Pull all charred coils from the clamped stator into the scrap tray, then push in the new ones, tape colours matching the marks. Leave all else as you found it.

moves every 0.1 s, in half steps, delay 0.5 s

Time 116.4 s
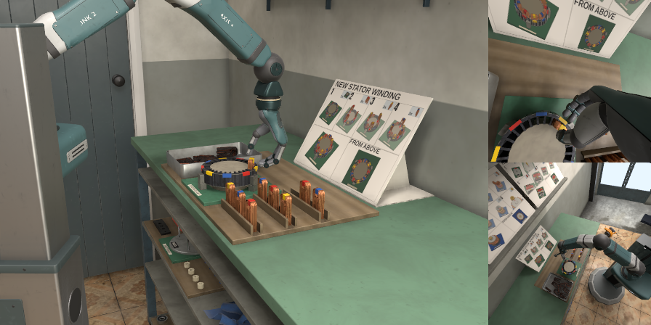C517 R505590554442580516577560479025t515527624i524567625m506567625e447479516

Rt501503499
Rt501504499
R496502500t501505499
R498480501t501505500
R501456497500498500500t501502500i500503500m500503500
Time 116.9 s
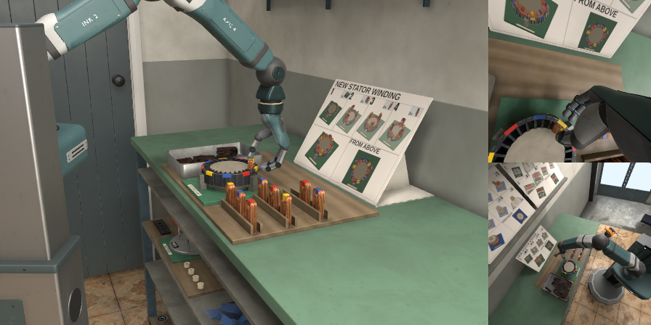C517 R506592554442580516577560479028t514524625i524567625m506567625e448481516

R510444489500492500500t500499500
R521448475500484500500t500497500
R539468460500474500500t500497500
R551488448500466500500
R559498437500460500500
R565500430500454500500
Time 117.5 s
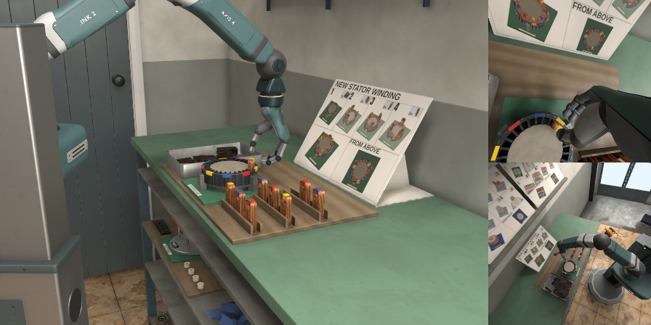C517 R506586553442580515577560480026t515528624i524568625m506568625e447479515

R566502428500454500500
R561502432500456500500
R551510443500462500500
R539520456499472498500
R523532474499484498500
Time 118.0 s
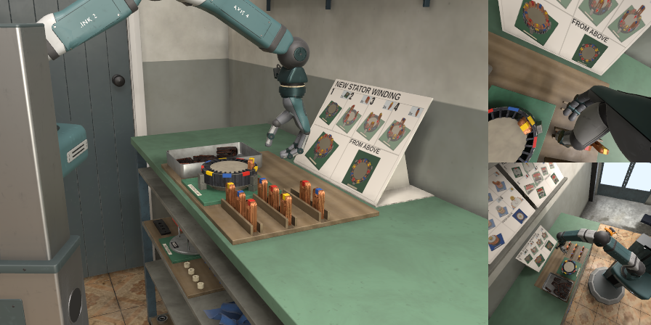C517 R518580539440580497580560504030t515525624i524570625m506569625e451481510

R510538489500492500500
R503526497500496500500
R502510499
hold
hold
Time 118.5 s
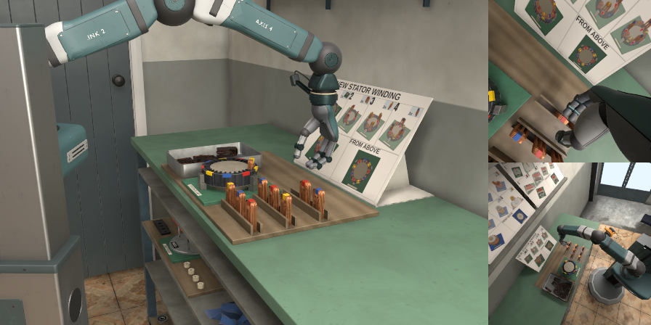C517 R533584524444580477574560530030t515524624i524570625m506569625e460494504

hold
R497524499
R497548499
R497554499
R500546500t500504500i500496500m500495500
R500532500
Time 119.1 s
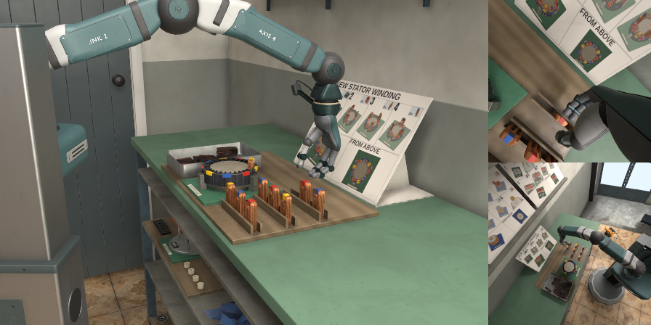C517 R534588523445580476573560532030t515524624i524570625m506569625e462498503

R500518500t500504500i500496500m500495500
R500508500t500503500i500496500m500495500
Rt500503500i500496500m500495500
R500500500t500503500i500496500m500495500
Rt500499500i500496500m500500499
